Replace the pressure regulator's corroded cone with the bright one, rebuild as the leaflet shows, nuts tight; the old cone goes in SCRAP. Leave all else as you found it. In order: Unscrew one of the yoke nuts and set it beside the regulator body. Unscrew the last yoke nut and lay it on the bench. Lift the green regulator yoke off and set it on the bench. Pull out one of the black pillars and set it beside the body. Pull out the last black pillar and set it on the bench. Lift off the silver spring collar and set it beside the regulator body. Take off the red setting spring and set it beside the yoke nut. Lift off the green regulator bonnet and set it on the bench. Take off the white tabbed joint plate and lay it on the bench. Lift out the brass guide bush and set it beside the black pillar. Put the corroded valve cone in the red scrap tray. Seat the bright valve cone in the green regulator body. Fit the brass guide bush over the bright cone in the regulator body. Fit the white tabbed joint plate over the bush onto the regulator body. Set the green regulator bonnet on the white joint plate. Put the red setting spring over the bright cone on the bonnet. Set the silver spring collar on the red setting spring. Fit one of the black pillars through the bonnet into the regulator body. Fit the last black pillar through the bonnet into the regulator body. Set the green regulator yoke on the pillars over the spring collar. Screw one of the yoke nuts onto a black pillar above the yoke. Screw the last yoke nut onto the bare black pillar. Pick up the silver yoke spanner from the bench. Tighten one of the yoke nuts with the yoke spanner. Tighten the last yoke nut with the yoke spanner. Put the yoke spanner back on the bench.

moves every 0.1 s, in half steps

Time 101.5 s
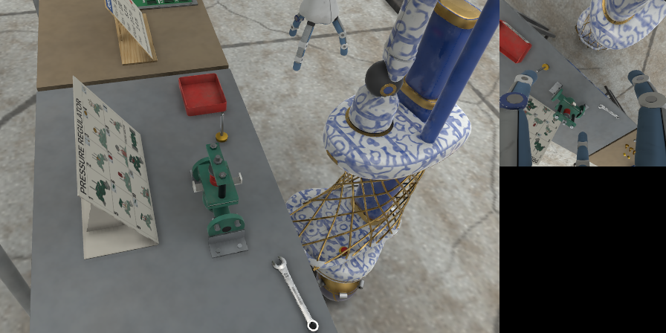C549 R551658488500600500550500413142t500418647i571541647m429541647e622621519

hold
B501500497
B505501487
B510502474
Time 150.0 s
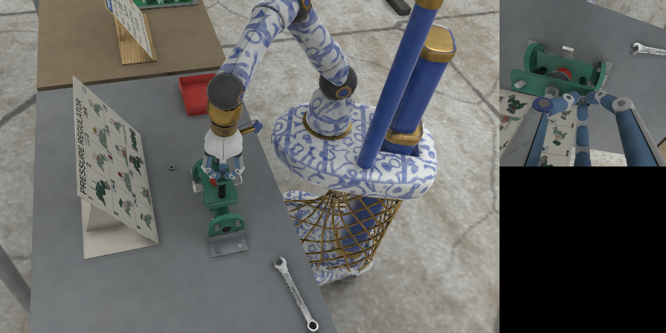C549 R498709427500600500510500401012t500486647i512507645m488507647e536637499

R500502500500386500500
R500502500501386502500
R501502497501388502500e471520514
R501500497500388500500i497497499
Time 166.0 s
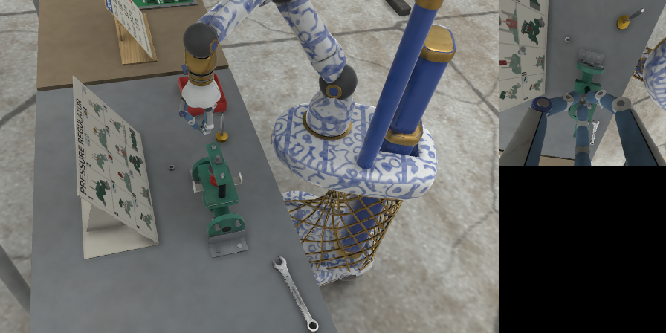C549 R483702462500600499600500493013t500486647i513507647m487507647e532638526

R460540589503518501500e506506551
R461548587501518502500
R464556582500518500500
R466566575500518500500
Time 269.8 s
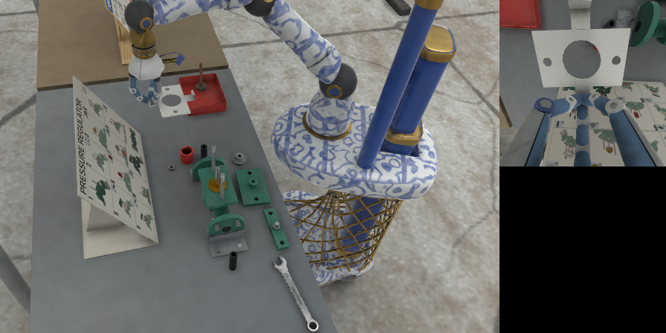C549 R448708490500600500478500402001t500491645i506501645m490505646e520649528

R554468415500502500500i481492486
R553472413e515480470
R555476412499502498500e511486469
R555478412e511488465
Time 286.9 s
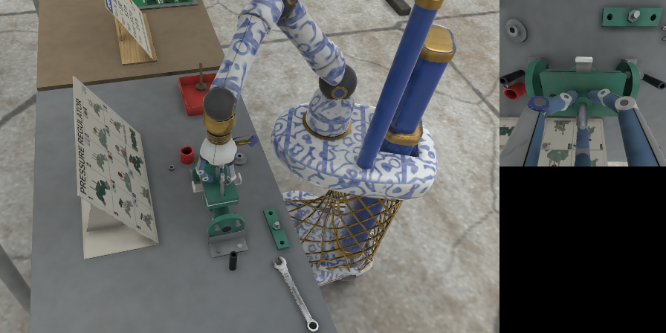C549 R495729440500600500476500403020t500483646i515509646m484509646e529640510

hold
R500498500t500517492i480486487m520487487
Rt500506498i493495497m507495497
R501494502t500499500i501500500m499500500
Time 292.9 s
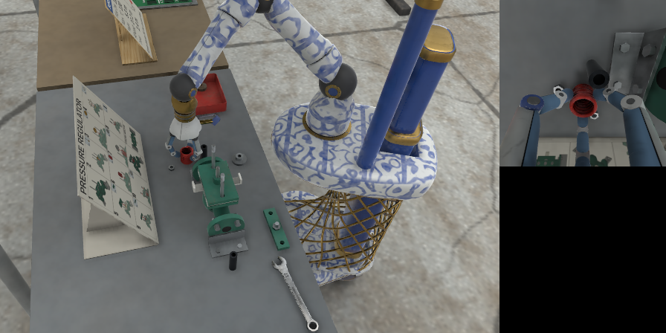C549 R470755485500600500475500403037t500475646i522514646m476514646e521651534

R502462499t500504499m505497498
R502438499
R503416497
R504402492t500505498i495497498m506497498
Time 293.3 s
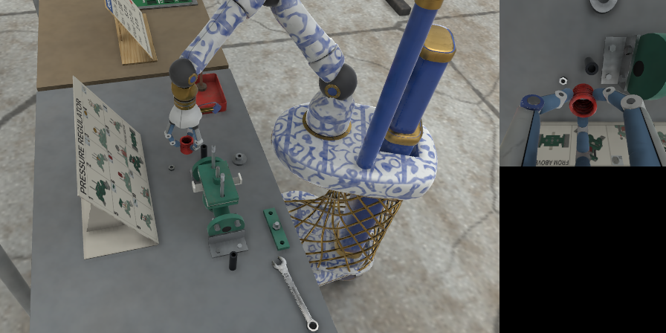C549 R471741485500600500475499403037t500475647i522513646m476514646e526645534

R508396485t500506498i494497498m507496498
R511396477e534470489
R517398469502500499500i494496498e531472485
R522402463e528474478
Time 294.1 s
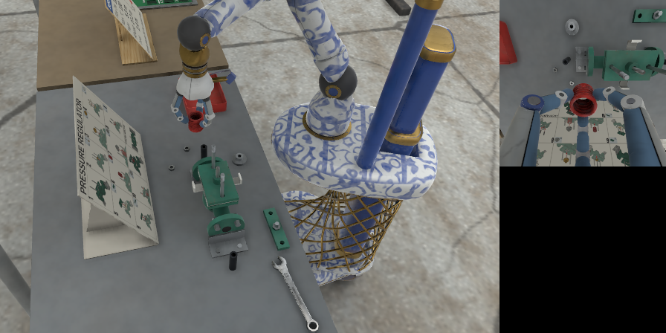C549 R481701466500600500475500403036t500475647i522513646m477514646e539634525

R544450418
R549464412
R549486412
R547508413
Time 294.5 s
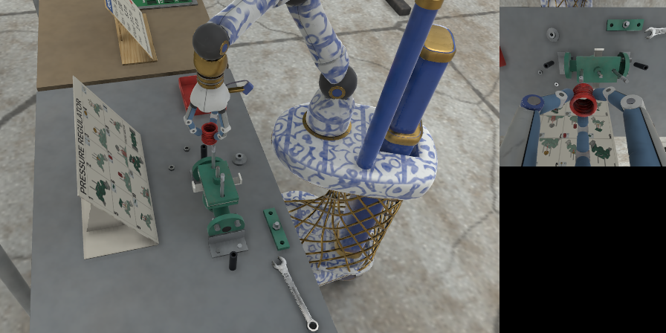C549 R491695448500600500475500403036t500475647i522513646m477514646e539633515

R538534430
R524556458e481512487
R511570484i493497497m507497497
R501576497
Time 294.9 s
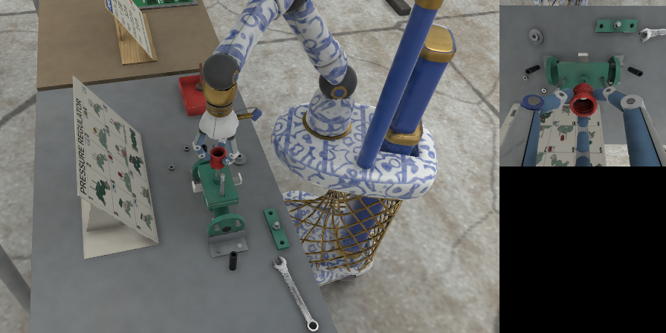C549 R495708440500600501475501403036t500475647i522513646m477514646e535635510

R500566500498500501500
R500546500
R501524502
R501508502
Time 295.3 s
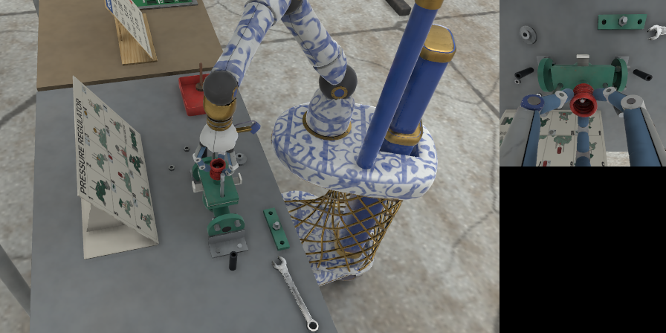C549 R495717440500600500475500403036t500476647i522513646m477514646e533637510

hold
R500498500
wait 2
R501500502
R503504503
R503506501
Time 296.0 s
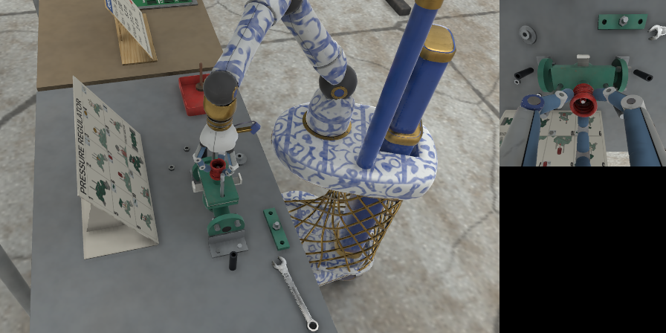C549 R495718440500600500475500403036t500476647i522513646m477514646e533637510

R501506502i493498498
R500508500
R500508500
R500508500
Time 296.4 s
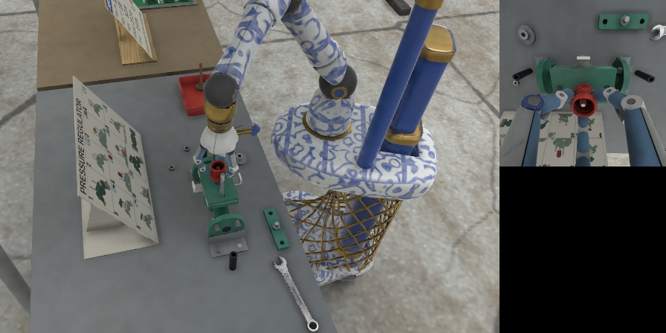C549 R495719440500600500475500403036t500476646i522514646m477514646e532637510

R501508502
R501508502
R500508500
R500510500
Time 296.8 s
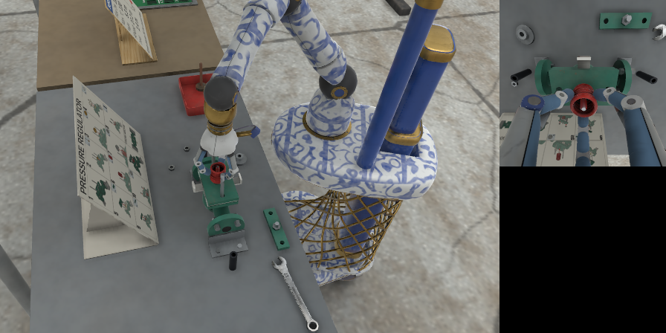C549 R495721440500600500475500403036t500476646i522514646m477514646e532638510

R500510500
R500508500
R500508500
hold
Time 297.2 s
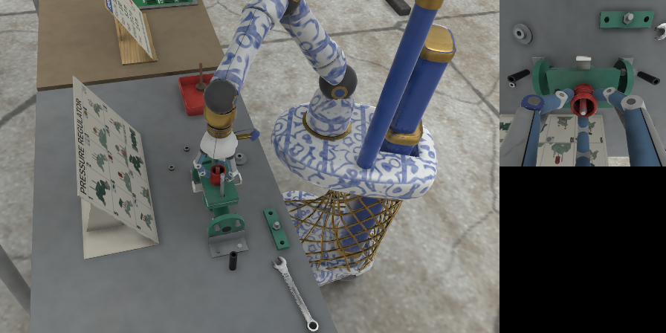C549 R495724440500600500475500403036t500476646i522514646m477514646e531638510

R501502502
hold
hold
Ri493496498m508497498
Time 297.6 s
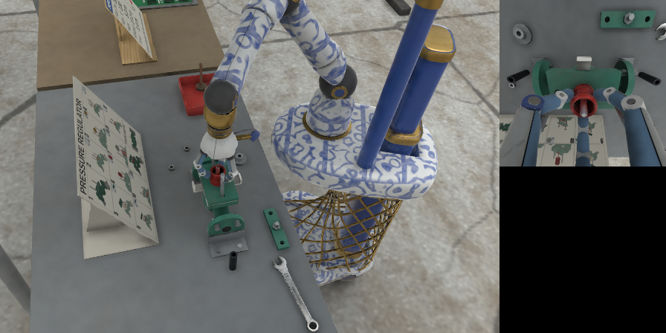C549 R495724440500600500475500403036t500476646i522514646m477514646e531638510

Rt500502499i496498499m504499499
R500498500t500499500i499500500m500499500
R500492500i501501500m499500500
R500482500t500499500i502501500m499501500
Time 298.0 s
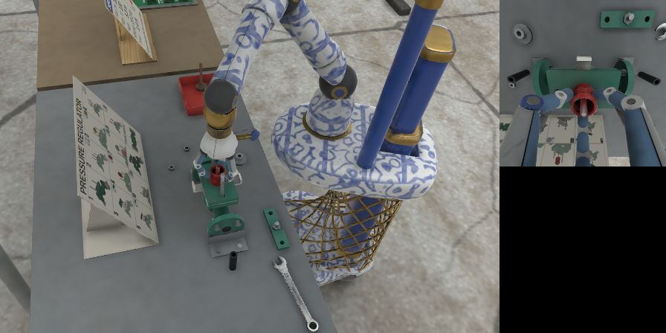C549 R495724440500600500475500403038t500475647i523515647m475515647e531638510

R502462499t500498500i502501500m498501500
R500438500t500497500i503501500m498502500
R502418506t500492500i505503500m495503500e520486510
R504404513i505502500m496502500
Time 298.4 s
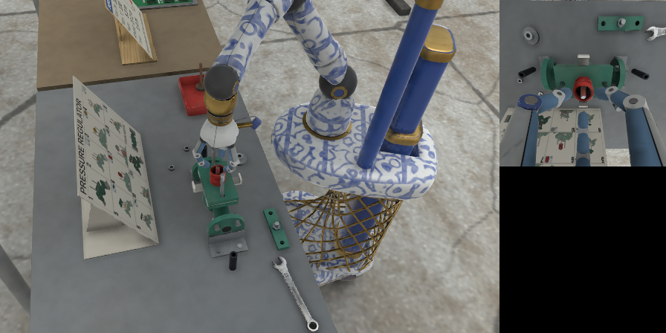C549 R496711440500600500475500403045t500471647i526516647m473517647e535635511

R509402533t500495500
R517410551i502500500m499500500
R525434574
R528462592
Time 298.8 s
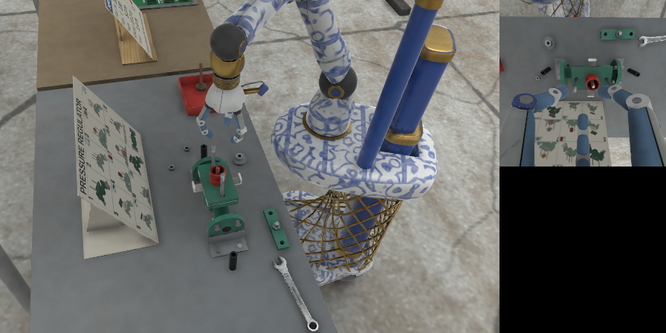C549 R499693451499600499475499403053t500466647i529517647m470518647e548628517

R529490587
R522512566504502499500e571480506
R514524550e558486489
R513528546503500497500e581486446
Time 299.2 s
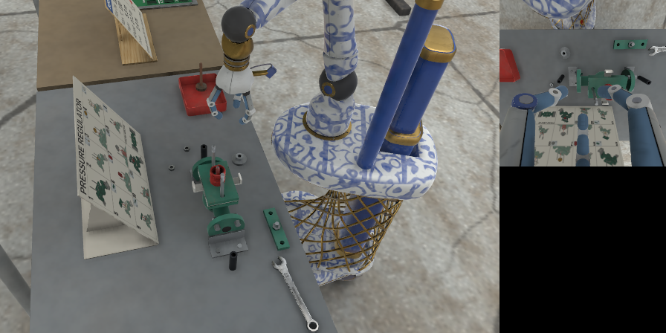C549 R504693465499600499474499403053t500466647i529517647m470518647e566623519

R518536549e603492390
R518556553e588502397
R518576559500502500500e551506443
R516590560e516502484
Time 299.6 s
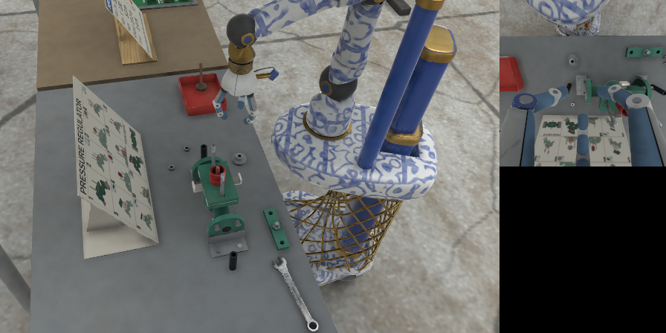C549 R507705476500600500474500403053t500466647i529517647m470518647e583622501

R516596547
R512600536
R510602530
R507600521e399508620
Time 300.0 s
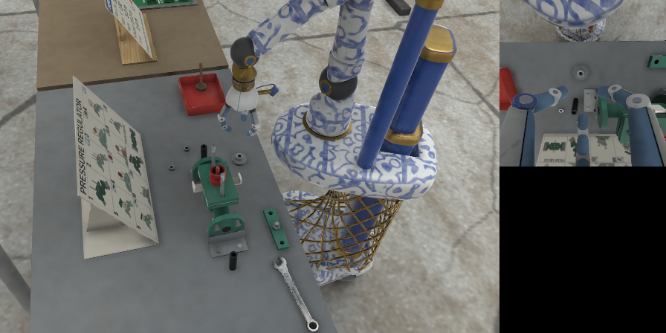C549 R510727485501600500474500403053t500466647i529517647m470518647e574621512

R504598511499498503500e394522599
R503592503
R502578499
R500554500
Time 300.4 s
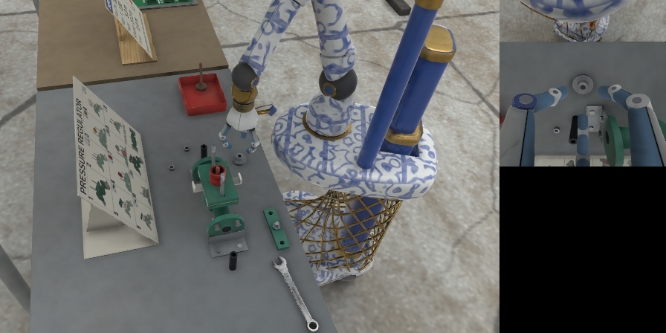C549 R511747487500600500474500403053t500466647i529517647m470518647e553627526

R500530500
R500512500
hold
hold
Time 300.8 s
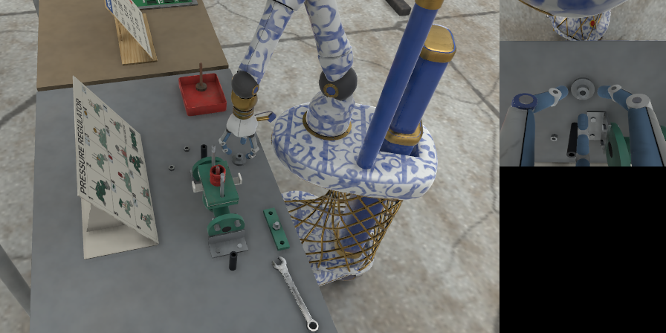C549 R511751487500600500474500403053t500466647i529517647m470518647e549628526

hold
hold
R500506500t500504500i497498500m503498500
R500516500497500499500t500505500i496497500m504497500
R500528500t500505500i496497500m504497500
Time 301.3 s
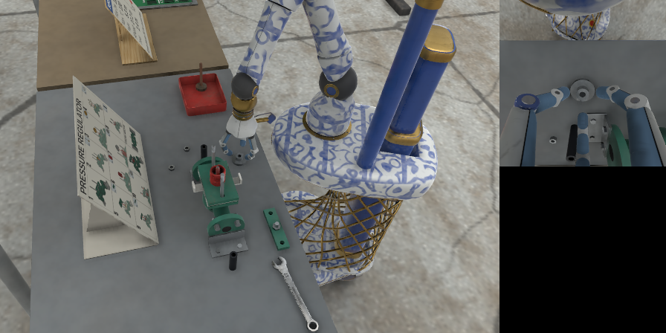C549 R511753487500600499474500403046t500470647i527515647m473516647e548629526

R500534500t500505500i496497500m504497500
R501528497t500504500i496498500m504497500
R502518499t500504499i495498499m505497499
Rt500501500i498499500m502499500
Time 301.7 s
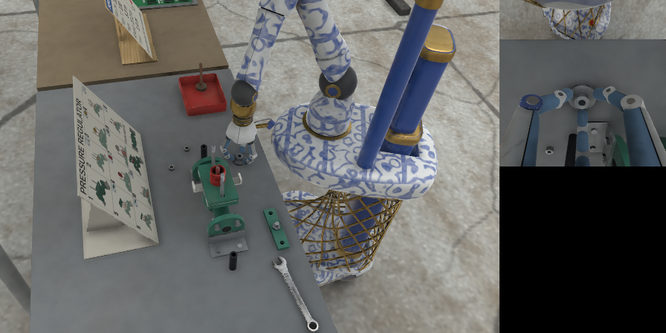C549 R511759486500600500474500403035t500475646i522513646m478513646e542631526

Rt500503499i497498499m503499499
Rt500500501i500500501m500501500
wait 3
Rt500504500i497498500m501499501
Rt500506499i495497499m503498500
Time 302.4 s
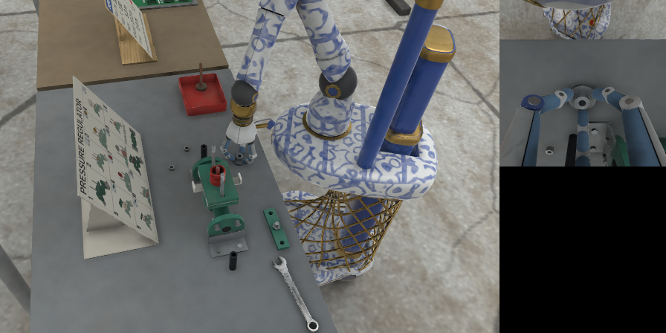C549 R511759487500600500474500403034t500476647i521512647m478513646e542631525

Rt500506499i494497499m504497500
Rt500506500i495497500m504497500
Rt500505500i496497500m504497500
Rt500502500i496497500m504498500
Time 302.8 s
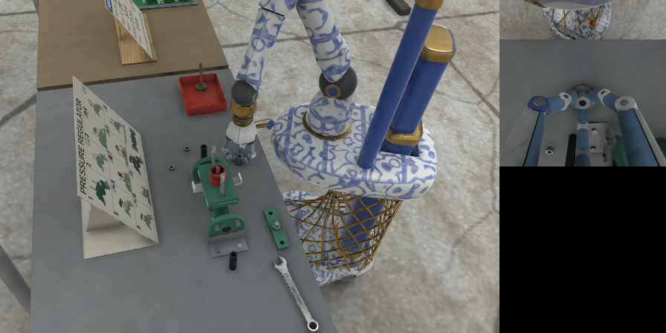C549 R511759487500600500474500403022t500483647i516509647m482510647e542631525

Ri499499500m501499500
Rt500504498i495497497m505497497
Rt500508496i491495495m509495495
hold
R500498500t500507497i492496496
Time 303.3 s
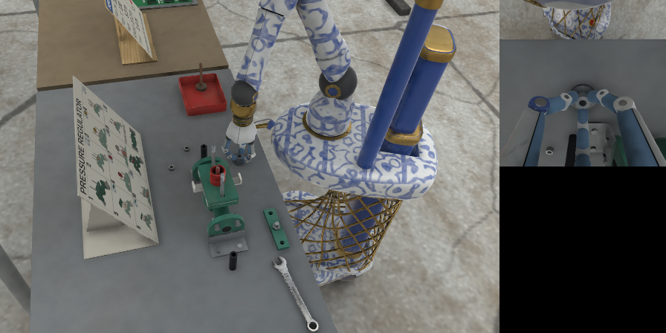C549 R511759487500600500474500403019t500484646i514508646m484510646e542631525

R500490500
R500476500m507495497
R500454500
R497434499501500502500
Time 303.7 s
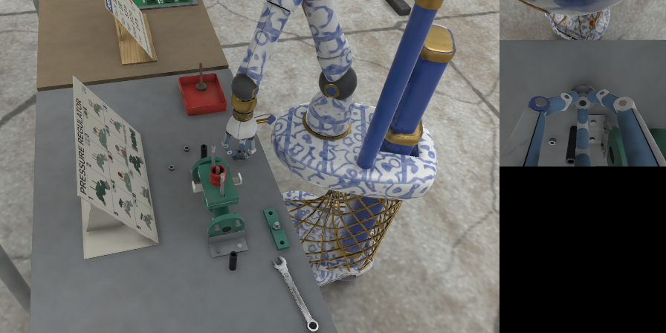C549 R511752486500600499474499403019t500484646i514509646m483509646e547629526

R496416495
R494404489502500499500
R494400481
R491402473e571484453
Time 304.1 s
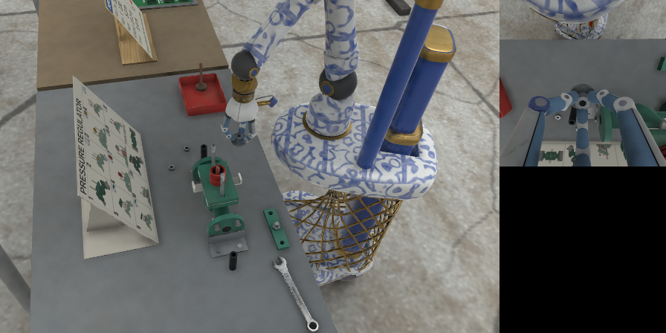C549 R510731483499600500474500403019t500484646i514509646m483509647e565623520

R488406464e555490450
R486410456e534496457
R482414445e496502495
R479418435e454508534
